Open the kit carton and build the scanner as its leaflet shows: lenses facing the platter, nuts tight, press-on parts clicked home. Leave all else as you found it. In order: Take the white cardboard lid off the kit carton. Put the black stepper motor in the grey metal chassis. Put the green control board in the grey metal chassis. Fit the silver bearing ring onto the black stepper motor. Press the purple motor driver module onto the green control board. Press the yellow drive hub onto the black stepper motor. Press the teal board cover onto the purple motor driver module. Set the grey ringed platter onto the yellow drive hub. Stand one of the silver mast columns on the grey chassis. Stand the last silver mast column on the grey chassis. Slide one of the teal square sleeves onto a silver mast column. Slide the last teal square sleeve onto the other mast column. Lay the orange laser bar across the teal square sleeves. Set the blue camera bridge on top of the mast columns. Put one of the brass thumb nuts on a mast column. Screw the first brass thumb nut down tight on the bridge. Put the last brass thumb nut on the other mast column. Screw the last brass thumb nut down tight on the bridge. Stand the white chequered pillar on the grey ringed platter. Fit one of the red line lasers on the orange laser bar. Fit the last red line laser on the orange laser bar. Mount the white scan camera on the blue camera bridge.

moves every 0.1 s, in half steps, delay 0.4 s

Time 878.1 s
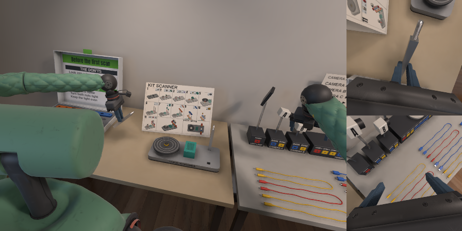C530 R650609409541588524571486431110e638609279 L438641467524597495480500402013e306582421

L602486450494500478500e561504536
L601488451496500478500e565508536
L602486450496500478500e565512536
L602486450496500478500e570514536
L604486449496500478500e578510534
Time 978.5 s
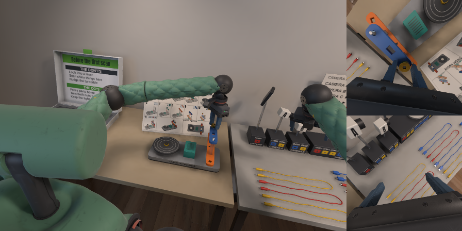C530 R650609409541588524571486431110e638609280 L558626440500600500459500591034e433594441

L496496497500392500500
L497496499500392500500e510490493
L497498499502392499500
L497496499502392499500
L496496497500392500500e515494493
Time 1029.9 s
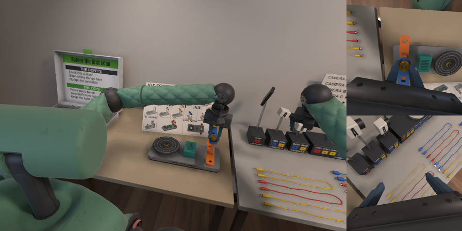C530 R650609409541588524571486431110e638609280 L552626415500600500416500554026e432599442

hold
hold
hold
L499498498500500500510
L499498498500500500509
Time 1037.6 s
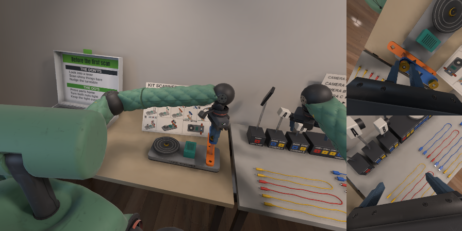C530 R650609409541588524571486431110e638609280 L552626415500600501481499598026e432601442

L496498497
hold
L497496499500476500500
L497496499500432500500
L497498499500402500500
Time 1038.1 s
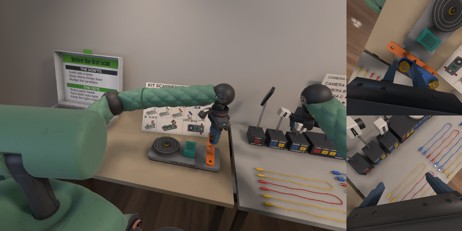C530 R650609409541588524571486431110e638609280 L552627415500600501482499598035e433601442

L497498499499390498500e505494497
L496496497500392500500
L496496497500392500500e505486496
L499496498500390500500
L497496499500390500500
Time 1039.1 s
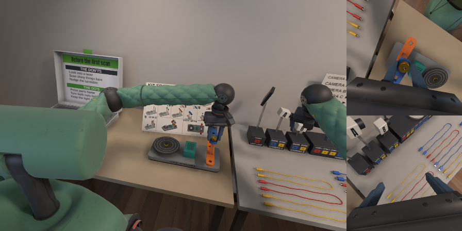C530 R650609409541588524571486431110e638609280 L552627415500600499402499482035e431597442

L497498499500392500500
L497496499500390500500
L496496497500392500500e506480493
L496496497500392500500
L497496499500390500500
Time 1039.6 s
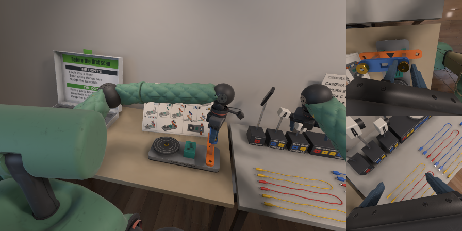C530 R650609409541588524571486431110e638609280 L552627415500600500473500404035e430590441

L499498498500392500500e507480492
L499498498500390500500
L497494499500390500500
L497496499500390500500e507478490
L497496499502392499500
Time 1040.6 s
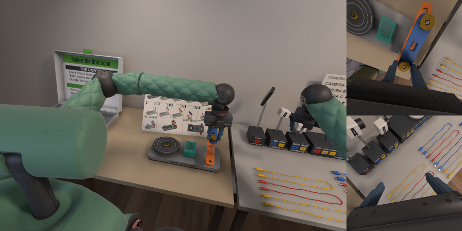C530 R650609409541588524571486431110e638609280 L552627415500600501598500520035e428574438

hold
L497496499500500500484
hold
hold
hold
hold
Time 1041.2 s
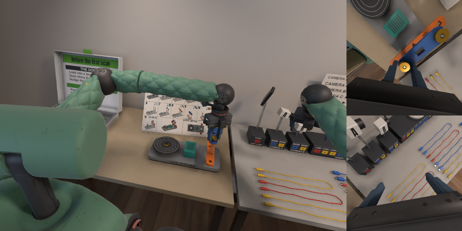C530 R650609409541588524571486431110e638609280 L552627415500600500593500537035e427573437

L496498497500500500492
L496498497500524500500
L497498499500568500500e513528505
L499498498500598500500
L498498496500608500500
L498498496499610498500e514540507
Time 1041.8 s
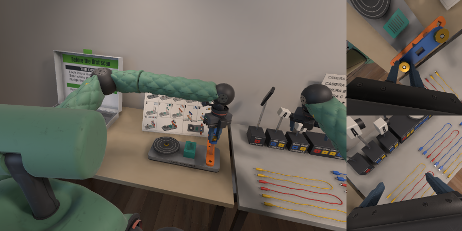C530 R650609409541588524571486431110e638609280 L552626415500600500595500531026e427574437

L496498497499610498500
L496498497499610498500
L499498498500610500500e518540505
L498498496500608500500
L498498496498606501500e516530501
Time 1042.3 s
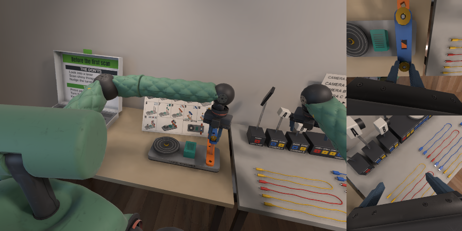C530 R649609409541588524571486431110e638609280 L552626415500600500579500439026e428582440

L498498496497610499500
L498498496497610499500
L496498497500608500500e513526500
L498498496500606500500
L498498496500610500500
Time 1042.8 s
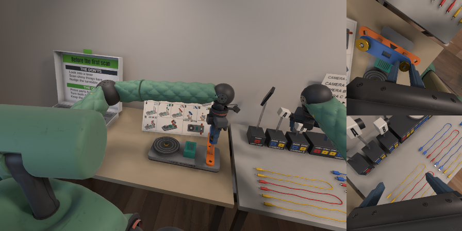C530 R650609409541588524571486431110e638609280 L552627415500600500490500401026e430589441

L496498497500610500500e517526499
L496498497500608500500
L496498497500610500500
L496498497500610500500e514518498
L496498497498608501500
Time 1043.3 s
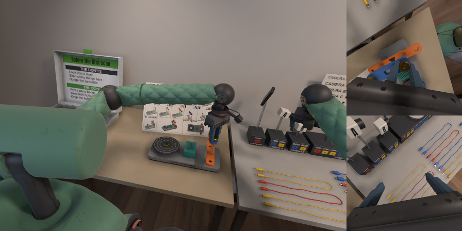C530 R650609409541588524571486431110e638609280 L552627415500600500410500456026e431595442

L496498497500606500500
L496498497500606500500
L497498499500600500500e509492496
L497498499500582500500e502468495
L497498499500564500500
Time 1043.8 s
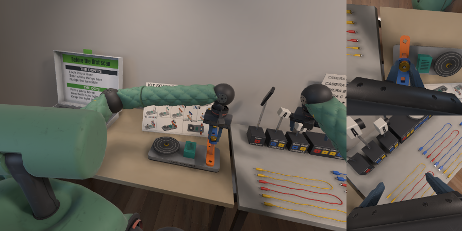C530 R650609409541588524571486431110e638609280 L552627415500600500415500553027e432599442

L497498499500546500500
L499498498500526500500
L499498498500512500500
hold
hold
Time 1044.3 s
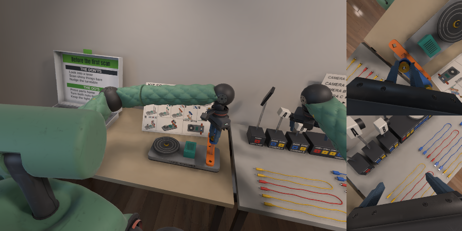C530 R649609409541588524571486431110e638609280 L552627415499600500465500594027e431596442

L496498497500500500513
hold
hold
hold
L497492499e509498496
L497472499e510484493
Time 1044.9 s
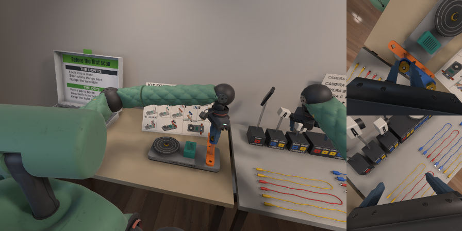C530 R650609409541588524571486431110e638609280 L552627415499600500472500596026e432597442

L496448500e499450489
L479426503502492499500e486426489
L459418510502480499500e469436495
L430448520499472498500e443472511
L404486531499468498500e419502525
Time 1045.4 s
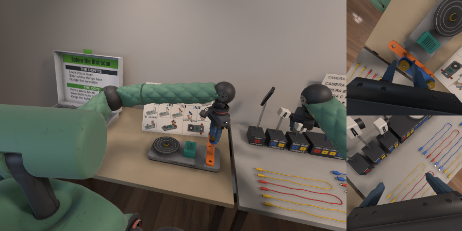C530 R650609409541588524571486431110e638609280 L552622415499600500473500596040e431591441

L393512535498466501500e410518529
L394520532498466501500e408520525
L395522531500468500500e406516520
L395522531500468500500
L394522532501466502500
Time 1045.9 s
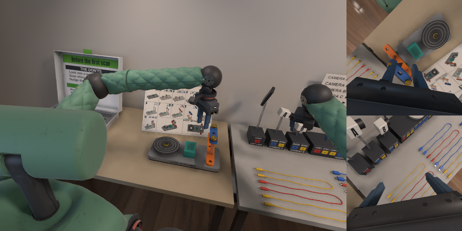C530 R649609409541588524571486431110e638609280 L532613421500600500449500586040e411582445

L392522533501466502500e404520507
L394522532498466501500e402518502
L395522531498466501500e400520498
L394522534500466500500e400522494
L394520532500466500500e400522489
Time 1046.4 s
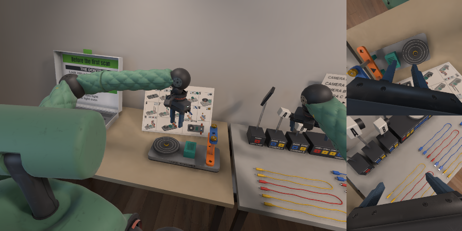C530 R650609409541588524571486431110e638609280 L507619429500600501427499568040e387586448

L392522533500466500500e402522484
L395520531501468502500
L396520533501468502500
L394520534498466501500e405524471
L394522532498466501500e405522467
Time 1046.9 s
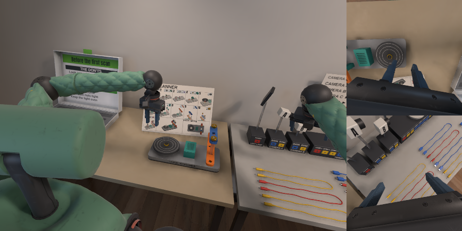C530 R649609409541588524571486431110e638609280 L479625438500600500409500542040e357590446

L394522532500466500500e410520463
L394522532500466500500
L394522532500466500500
L393522535501466502500
L392522533501466502500e422520450
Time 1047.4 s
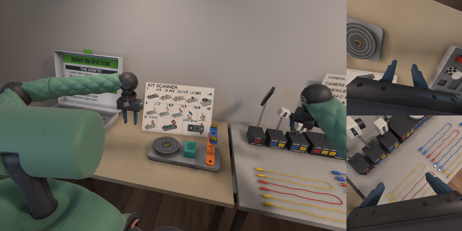C530 R649609409541588524571486431110e638609279 L448632448500600500400500508040e323596436

L395522531500468500500e427514448
L395522531500468500500
L394522534500466500500
L396522533501466502500
L407522528501470502500
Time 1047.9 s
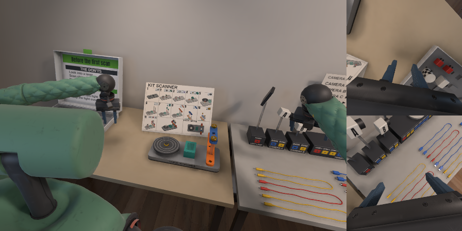C530 R649609409541588524571486431110e638609279 L422638457500600500402500480040e304601424

L424522522500476500500
L448524516500480500500e478510477
L471526509500486500500e488506488
L490516502
hold
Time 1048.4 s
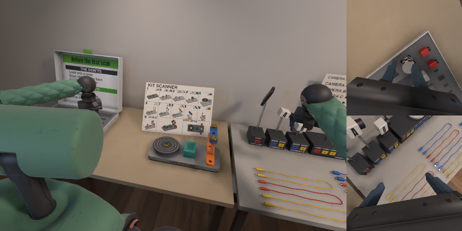C530 R649609409541588524571486431110e638609279 L394646465500600500413500451040e284608407

hold
hold
L496498497500500500516
hold
hold
hold
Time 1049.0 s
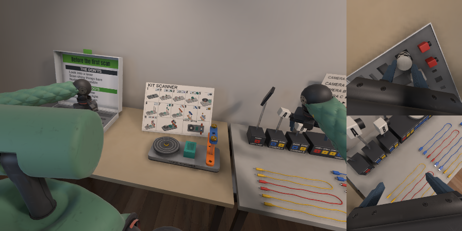C530 R650609409541588524571486431110e638609279 L391649467500600499416500445040e282609404

hold
L499508498
L499520498502500499500
L499524498
L497522499
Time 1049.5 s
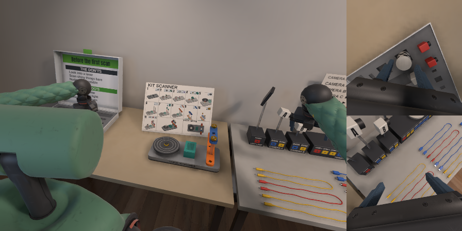C530 R649609409541588524571486431110e638609279 L391650467500600499416499445056e282609404

L497518499
L497514499
L497508499
hold
hold
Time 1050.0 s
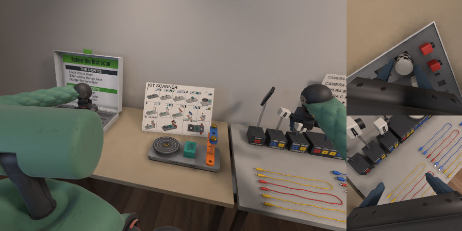C530 R649609409541588524571486431110e638609279 L391655467500600500416500445056e281611404

hold
L499498498500500500482
hold
L497498499
hold
L497488499
L499470498500500500494
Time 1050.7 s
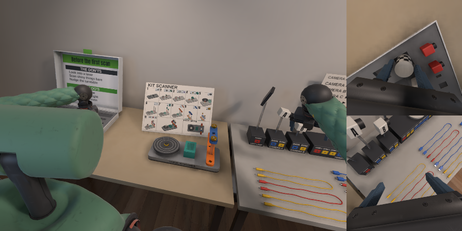C530 R650609409541588524571486431110e638609279 L391657466500600500416500445043e281611404

L515450495500492500500
L542440487500480500500e534474535
L572444480500474500500e553470552
L592466475500472500500e561476560
L602486472500470500500e573486567
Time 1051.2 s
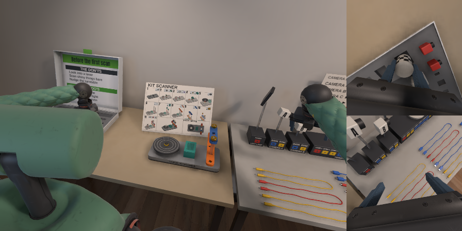C530 R649609409541588524571486431110e638609279 L392651466500600500418500443042e282610405

L605494471500470500500e578488567
L603494470500470500500e581486564
L603492470499470498500e586486561
L601492471501470497500e586486557
L601494471502470499500e592482554
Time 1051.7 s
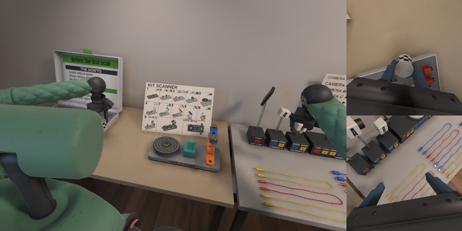C530 R650609409541588524571486431110e638609279 L417644460499600500436499424042e298603420

L602492472500470500500e595484553
L602492472499472498500e600486548
L604494472499472498500e603484545
L605494469502470499500
L603492470502470499500
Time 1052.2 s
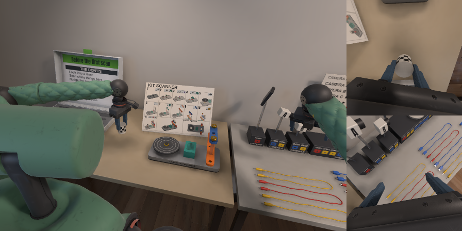C530 R649609409541588524571486431110e638609279 L442643453499600500457500410042e316599432

L603492470499470498500e612486532
L600492473499470498500e607486525
L602492472502470499500e609486522
L597496472502472499500e608494518
L581504475501476497500e587498512
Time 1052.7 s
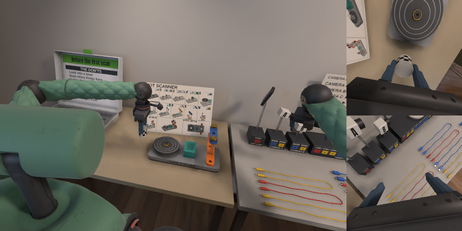C530 R650609409541588524571486431110e638609279 L471641446499600500484500401042e343594443

L558514482499482498500
L529520491499488498500
L511518495500492500500
L501508497
L499498498
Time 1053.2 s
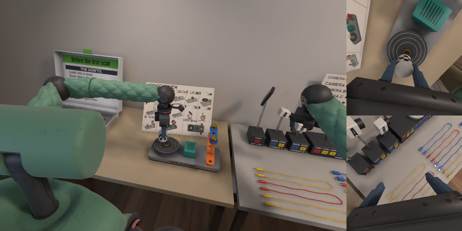C530 R650609409541588524571486431110e638609280 L498642440499600500511500401042e372590449

hold
hold
L499498498
L502498499501500497500
L502500499
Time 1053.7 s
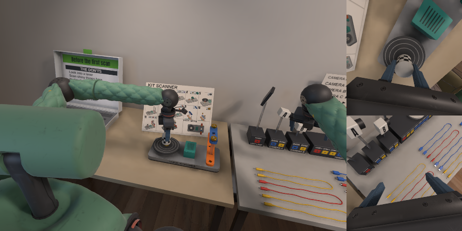C530 R650609409541588524571486431110e638609280 L500645439499600500514500401042e374591449

L499504498
L497508499
L497508499
L497508499
L497508499
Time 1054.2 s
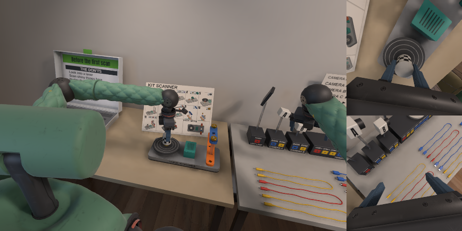C530 R650609409541588524571486431110e638609280 L500646439500600500514500401042e374592449

L497506499
hold
hold
L498500496500500500514
hold
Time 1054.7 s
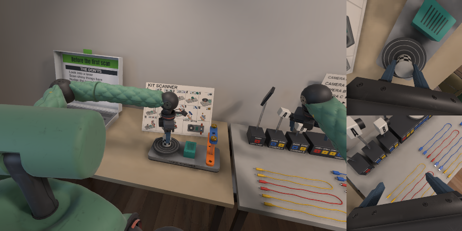C530 R650609409541588524571486431110e638609280 L500649439500600500514500401042e374593449

hold
L497498499
L497482499
L497460499
L484442499500494500500e493472494
L461430501500482500500e475462489
L432440505502474499500e446474488
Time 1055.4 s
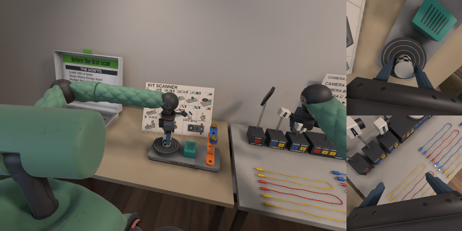C530 R650609409541588524571486431110e638609280 L500649439500600500514500401056e374593449

L407474508500470500500e419494487
L391500511500468500500e402506484
L388510510500468500500e403514481
L387512509500466500500e399518477
L389514508498466501500e403518472
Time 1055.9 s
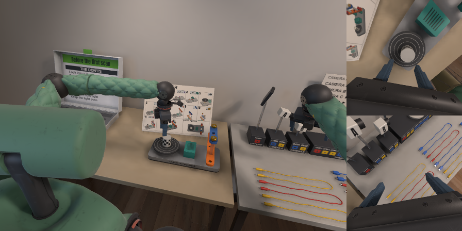C530 R650609409541588524571486431110e638609280 L490635440500600501528501404056e360585446

L391514509498468501500e408518468
L390514509500468500500e403518462
L387514509500468500500e405518456
L390512509500468500500
L388514510498466501500
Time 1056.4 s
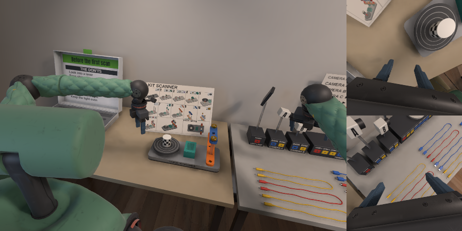C530 R649609409541588524571486431110e638609279 L460639443500600500556500417056e331589438

L391514509499468503500
L390514509501468502500e415522440
L391512509500468500500e417520435
L389512508500468500500e420524432
L387514509500468500500e425526429
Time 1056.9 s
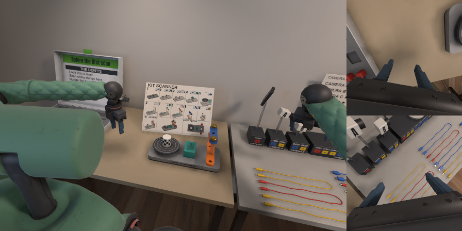C530 R649609409541588524571486431110e638609279 L434643445501600500577500436056e308593426

L394516510500468500500
L409518507500472500500
L434520504499480503500
L460522503499486503500
L481518502500492500500
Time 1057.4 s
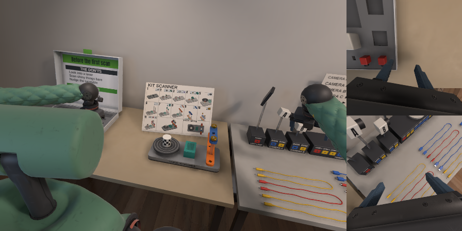C530 R649609409541588524571486431110e638609279 L404647448500600500593500462056e284599406

L491510500
L496500497500498500500
hold
hold
L497510499502500499474
